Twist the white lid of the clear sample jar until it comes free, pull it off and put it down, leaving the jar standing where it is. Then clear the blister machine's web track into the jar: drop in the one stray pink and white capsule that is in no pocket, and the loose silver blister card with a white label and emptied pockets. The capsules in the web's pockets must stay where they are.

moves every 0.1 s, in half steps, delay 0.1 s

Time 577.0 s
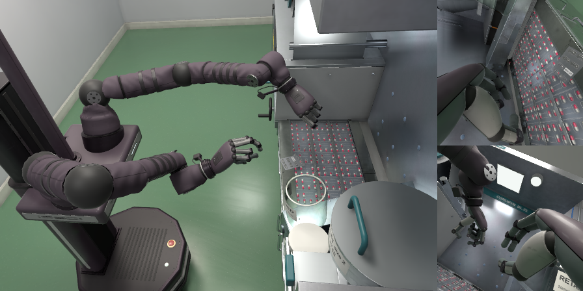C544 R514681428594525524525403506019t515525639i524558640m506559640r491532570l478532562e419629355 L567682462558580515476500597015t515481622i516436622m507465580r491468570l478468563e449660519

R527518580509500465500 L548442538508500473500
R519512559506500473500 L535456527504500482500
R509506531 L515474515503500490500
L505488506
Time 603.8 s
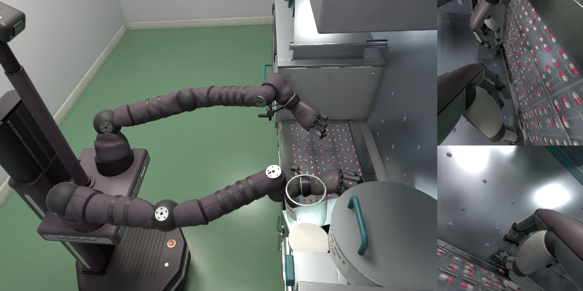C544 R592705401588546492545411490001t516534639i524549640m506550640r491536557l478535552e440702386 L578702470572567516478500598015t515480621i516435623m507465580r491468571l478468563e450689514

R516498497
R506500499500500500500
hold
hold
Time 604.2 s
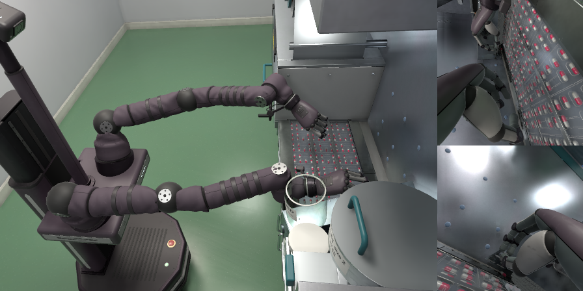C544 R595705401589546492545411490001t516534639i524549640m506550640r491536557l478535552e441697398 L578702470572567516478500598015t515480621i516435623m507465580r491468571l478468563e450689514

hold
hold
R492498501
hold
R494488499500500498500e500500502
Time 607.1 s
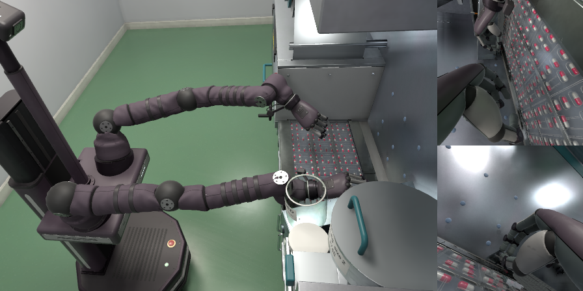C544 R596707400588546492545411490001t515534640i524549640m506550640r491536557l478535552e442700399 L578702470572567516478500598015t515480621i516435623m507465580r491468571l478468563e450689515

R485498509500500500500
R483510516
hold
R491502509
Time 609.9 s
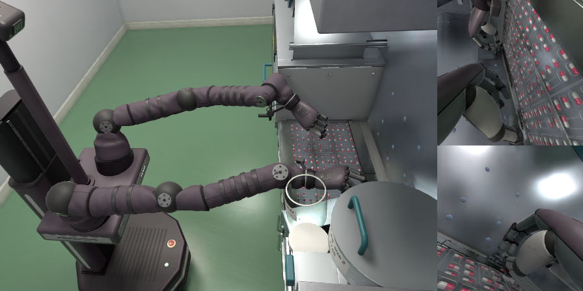C544 R593705401581557485555418485001t515534639i524549640m506550640r491536557l478535552e441697396 L578702470572567516478500598015t515480621i516435623m507465580r491468571l478468563e450688515

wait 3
R494498499
hold
R494498499
Rm500494497
hold
hold
R492498499
R490500499
R488500499
R488498501
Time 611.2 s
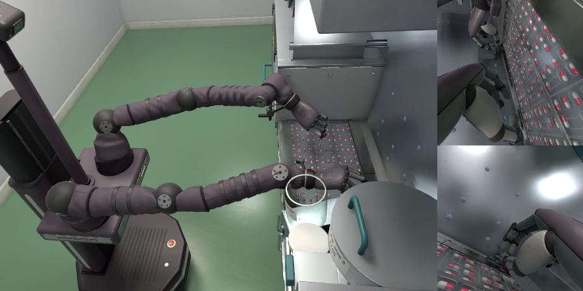C544 R592705401581557485555418485001t515534639i524549640m507550640r491536557l478535552e441699394 L578702470572567516478500598015t515480621i516435623m507465580r491468571l478468563e450688515

R488496501
R488496501
R488496501
R490496501
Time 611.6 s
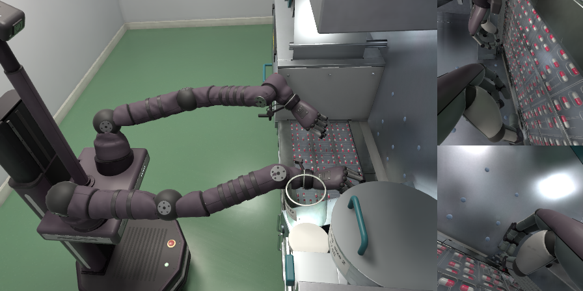C544 R591705401581557485555418485001t515534639i524549640m507550640r491536557l478535552e441702391 L578702470572567516478500598015t515480621i516435623m507465580r491468571l478468563e450688515

hold
hold
hold
hold
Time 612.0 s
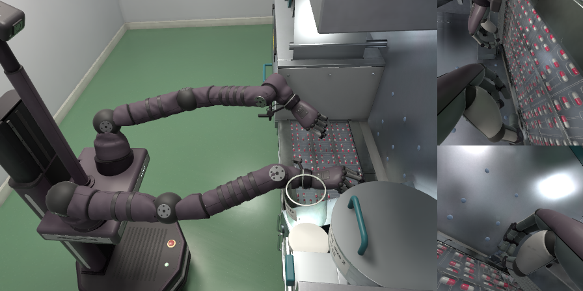C544 R590705402581557485555418485001t515534639i524549640m507550640r491536557l478535552e441702390 L578702470572567516478500598015t515480621i516435623m507465580r491468571l478468563e450688515

hold
hold
R498496500
hold
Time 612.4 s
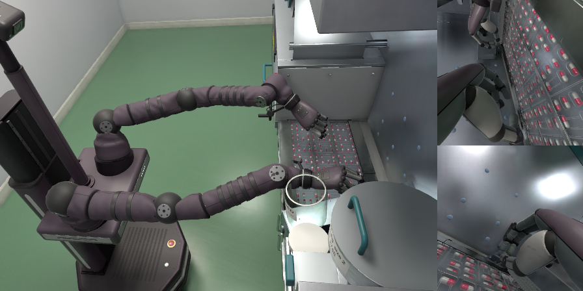C544 R590705401581557485555418485001t515534639i524549640m507550640r491536557l478535552e441702390 L578702470572567516478500598015t515480621i516435623m507465580r491468571l478468563e450688515

hold
hold
hold
hold
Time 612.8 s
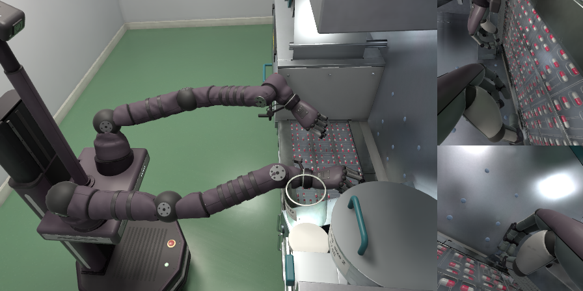C544 R591705402581557485555418485001t515534639i524549640m507550640r491536557l478535552e441702391 L578702470572567516478500598015t515480621i516435623m507465580r491468571l478468563e450688515

R489494507498506504500
R481488514495512510500
R474480520498518518500
R472476519502520522500
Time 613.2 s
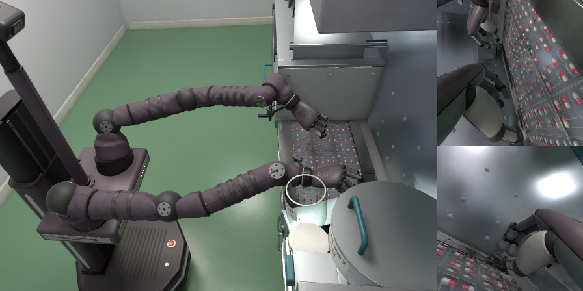C544 R589704403578560481558420484001t515534639i524549640m507550640r491536557l478535552e441700392 L578703470572567516478500598015t515480621i516435623m507465580r491468571l478468563e450688515

R469478515506522526500
R469480511506522526500
R471486509506520524500
R472494504506518520500
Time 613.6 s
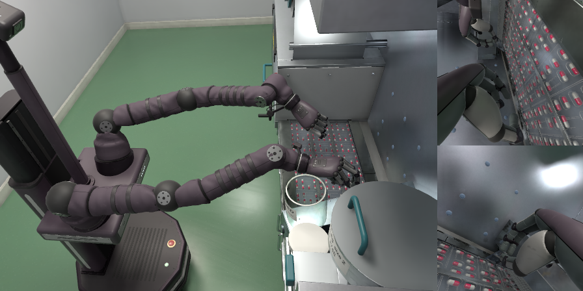C544 R584701405565571474566430474001t515534639i524549640m507550640r491536557l478535552e441691400 L578702470572567516478500598015t515480621i516435623m507465580r491468571l478468563e450688515

R476500502505512514500
R482502502503508510500
hold
R492500501
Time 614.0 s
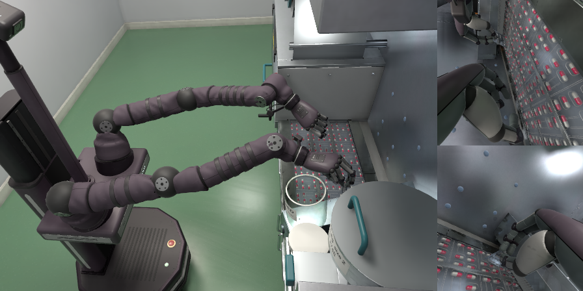C544 R581702405557577472569436467001t515534639i524549640m507550640r491536557l478535552e440685406 L578703470572567516478500598015t515480621i516435623m507465580r491468571l478468563e450688515

Rm499494496
hold
hold
hold
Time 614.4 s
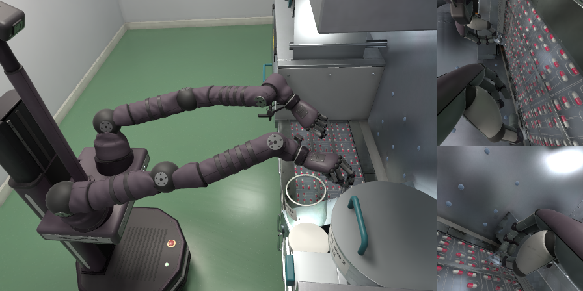C544 R581702406557577471570437467001t515534639i524549640m506550640r491536557l478535552e440685407 L578703470572567516478500598015t515480621i516435623m507465580r491468571l478468563e450688515

hold
R492498499
R490500497
hold
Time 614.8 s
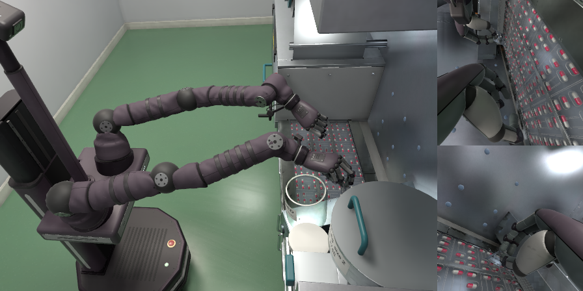C544 R581702406557577471570436467001t515534639i524549640m506550640r491536557l478535552e440686405 L578702470572567516478500598015t515480621i516435623m507465580r491468571l478468563e450688515

hold
hold
hold
R492498499504496502500
R490498497506494503500
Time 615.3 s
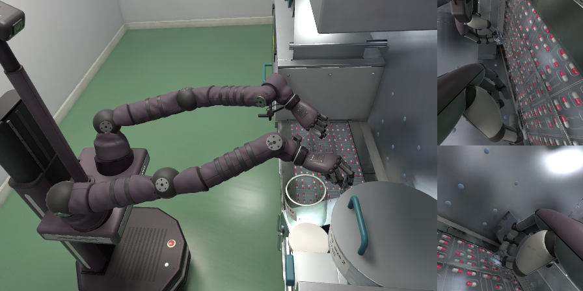C544 R580702405557577471570436467001t515534639i524549640m506550640r491536557l478535552e441688403 L578702470572567516478500598015t515480621i516435623m507465580r491468571l478468563e450688515

R489496493507494505500
R492494495507496509500
R490492501505496510500
R488494505505498508500
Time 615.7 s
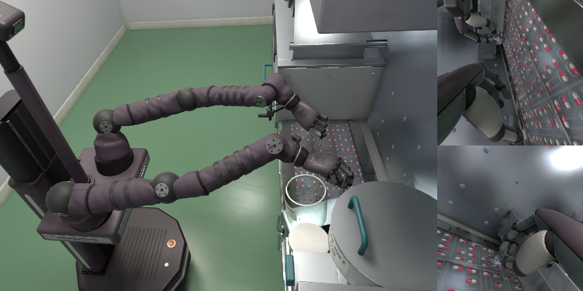C544 R580702405554581476573441466001t515534639i524549640m506550640r491536557l478535552e441686402 L578703470572567516478500598015t515480621i516435623m507465580r491468571l478468563e450688515

R486498503502502504500
R486496503500506502500
R483496508500508502500
R481496510500510502500
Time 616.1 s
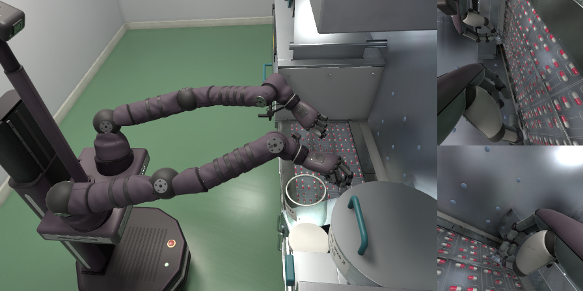C544 R578702406552582477574443465001t515534639i524549640m506550639r491536557l478535552e441686402 L578703470572567516478500598015t515480621i516435623m507465580r491468571l478468563e450688515

R477496512502512502500
R477498514502514502500
R475498516502514502500
R475498514500512504500
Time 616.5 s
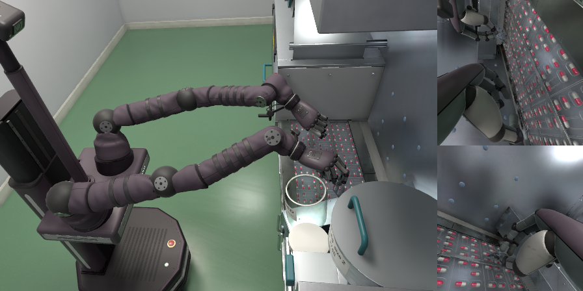C544 R575701408549583474572444459001t515534639i524549640m506550639r491536557l478535552e440685405 L578702470572567516478500598015t515480621i516435623m507465580r491468571l478468563e450688515

R477496514500510502500
R479496512500510502500
R485498507
Rm500495498
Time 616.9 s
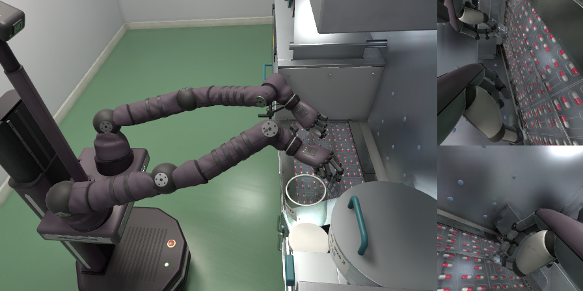C544 R572701411546584471570445454001t515534639i524549640m506550639r491536557l478535552e440685407 L578703470572567516478500598015t515480621i516435623m507465580r491468571l478468563e450688515

hold
hold
R494492497503502494500
R490488495509506489500
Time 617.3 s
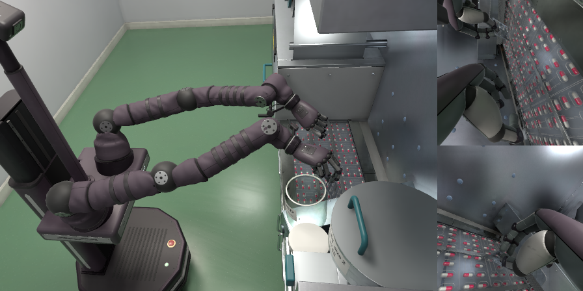C544 R572701411546584471570446453001t515534639i524549640m506550640r491536557l478535552e440685407 L578703470572567516478500598015t515480621i516435623m507465580r491468571l478468563e450688515

R487484489514510481500e506540457
R489480487520512476500e504542459
R491480485523514470500e502542460
R492480483527516465500
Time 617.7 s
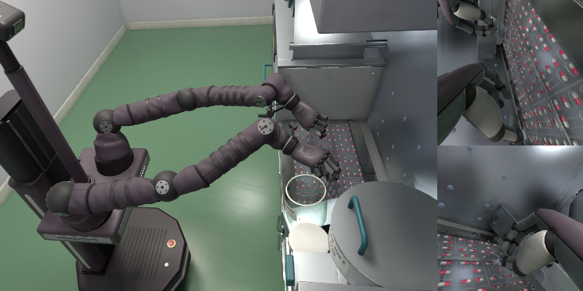C544 R571698410554581475560443445001t515534639i524549640m506550640r491536557l478535552e441692399 L578702470572567516478500598015t515480621i516435623m507465580r491468571l478468563e450688515

R494486480527518463500
R496490478527518463500
R498496480527518465500
R498500482529518465500
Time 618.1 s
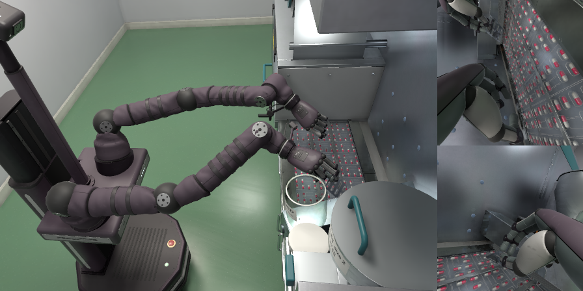C544 R571696407567572481544442432001t515534639i524549640m506550640r491536557l478535552e441697394 L578703470572567516478500598015t515480621i516435623m507465580r491468571l478468563e450689515

R498504482529518465500
R497506484527518463500
R497508484527518463500
R497512484527518463500
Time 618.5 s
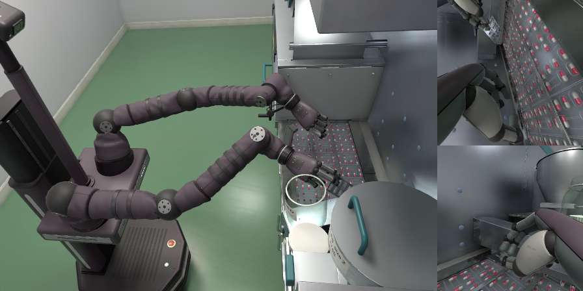C544 R572696404580558485521449417001t515534639i524549640m506550640r491536557l478535552e441703392 L578702470572567516478500598015t515480621i516435623m507465580r491468571l478468563e450688515

R499514484527518465500e499528514
R497518486527518465500e500530520
R497518490525518468500
R495520492523516470500
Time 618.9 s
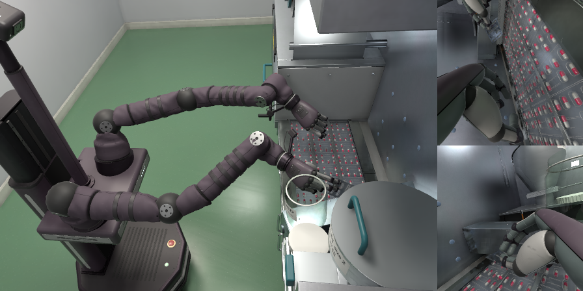C544 R572698401589542484502461408001t515534639i524549640m506550640r491536557l478535552e441708394 L578702470572567516478500598015t515480621i516435623m507465580r491468571l478468563e450688515

R495518494518512476500
R495520494513508483500
R498514496
R498510498
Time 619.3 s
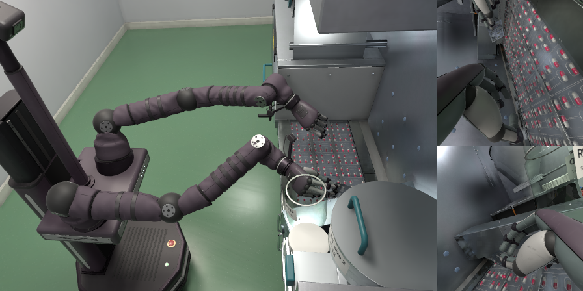C544 R572701401593532481491471405001t515534639i524549640m506550640r491536557l478535552e441711396 L578703470572567516478500598015t515480621i516435623m507465580r491468571l478468563e450688515

R498504498500502500500
hold
hold
hold
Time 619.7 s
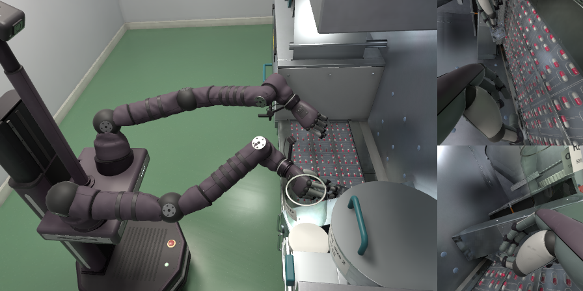C544 R573702400593531480489472405001t515534639i524549640m506550640r491536557l478535552e441711396 L578703470572567516478500598015t515480621i516435623m507465580r491468571l478468563e450688515

hold
hold
R500498500
hold
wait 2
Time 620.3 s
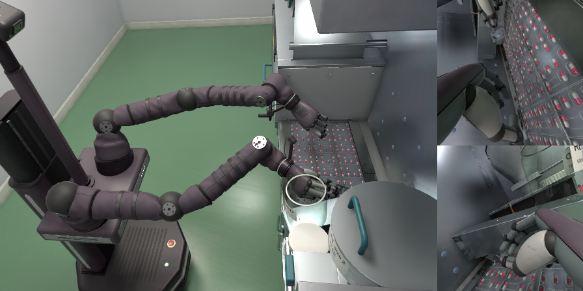C544 R573702400593531480489471405001t515534639i524549640m506550640r491536557l478535552e441710397 L578703470572567516478500598015t515480621i516435623m507465580r491468571l478468563e450688515

R494500501502494496500
R488502503501488494500
R484506501503484490500
R484506501503482488500
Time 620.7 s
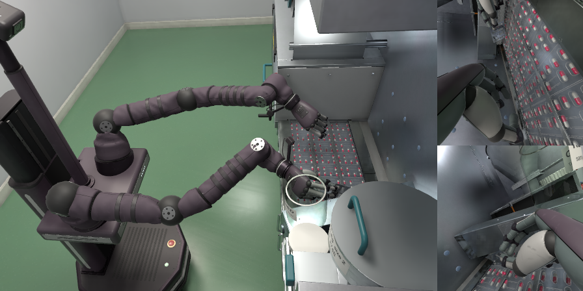C544 R572703401595528486494473404001t515534639i524549640m506550640r491536557l478535552e440715392 L578703470572567516478500598015t515480621i516435623m507465580r491468571l478468563e450688515

R486506501503482488500
R488506501501484490500
R492502505501488494500
R495500508
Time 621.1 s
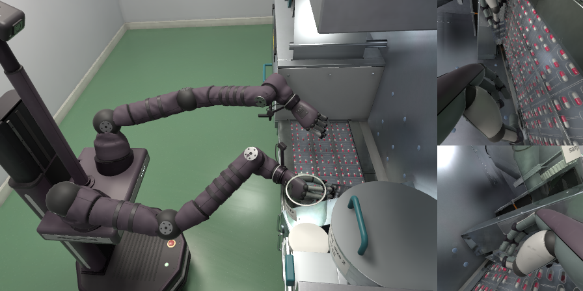C544 R570704402597523495501474403001t515534639i524549640m506550640r491536557l478535552e438721385 L578702470572567516478500598015t515480621i516435623m507465580r491468571l478468563e450688515

R497498512e501506510
R497500514
R499498516
R499498514
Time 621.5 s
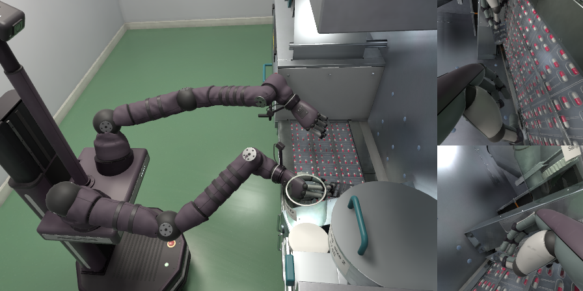C544 R570704404597522496502474403001t515534639i524549640m506550640r491536557l478535552e437722386 L578703470572567516478500598015t515480621i516435623m507465580r491468571l478468563e450688515

R497496514
R497496516
R497498516
R497498514
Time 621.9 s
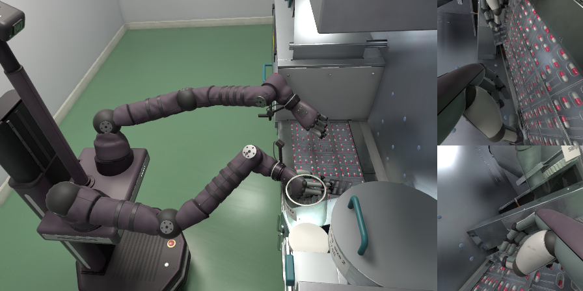C544 R570704407597522496502474403001t515534639i524549640m506550640r491536557l478535552e438721388 L578702470572567516478500598015t515480621i516435623m507465580r491468571l478468563e450688515

R497498510
R497498510
R499498508
R499498506
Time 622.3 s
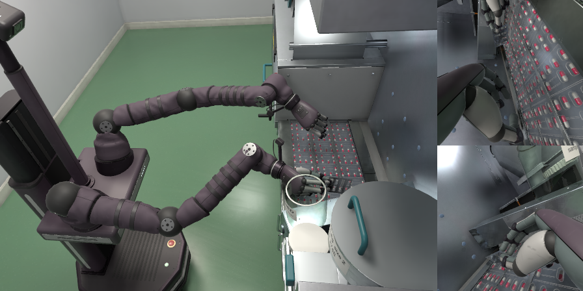C544 R570704409597522496502474403001t515534639i524549640m506550640r491536557l478535552e438721389 L578702470572567516478500598015t515480621i516435623m507465580r491468571l478468563e450688515

hold
hold
hold
R498498502
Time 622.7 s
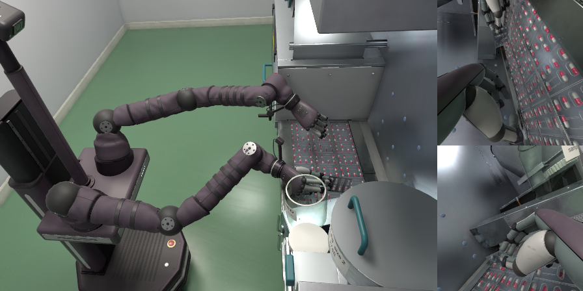C544 R570704410597522496502474403001t515534639i524549640m506550640r491536557l478535552e438720390 L578702470572567516478500598015t515480621i516435623m507465580r491468571l478468563e450688515

R499498506
R499498508
R499496506498500500500t502513496m500496498
R498492498496498502500
